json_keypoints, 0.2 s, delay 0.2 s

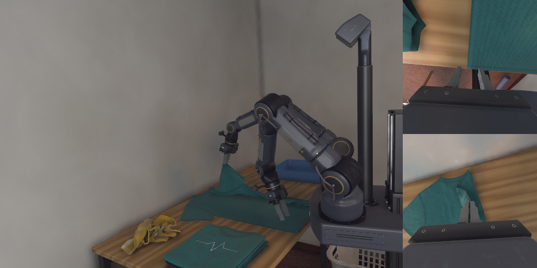R 669 -373 960, 34 -15 -93, -42 -91 0, 2. L 284 28 831, -33 8 -94, -24 -97 0, 40. Base. Camera 88 1336 1404, 38 -91 -15, -92 -38 -8
{"right": {"points": [627.7, -354.5, 1070.7, 673.5, -363.2, 959.5, 664.5, -382.9, 959.5]}, "left": {"points": [323.6, 17.6, 943.4, 276.3, -1.3, 830.7, 291.0, 56.8, 830.7]}, "base": [0.0, 0.0, 0.000]}

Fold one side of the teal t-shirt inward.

{"right": {"points": [626.9, -360.1, 1075.9, 672.1, -370.0, 964.8, 663.5, -388.1, 964.7]}, "left": {"points": [323.6, 17.7, 943.4, 276.3, -1.3, 830.7, 291.0, 56.9, 830.7]}, "base": [0.0, -0.2, 0.000]}
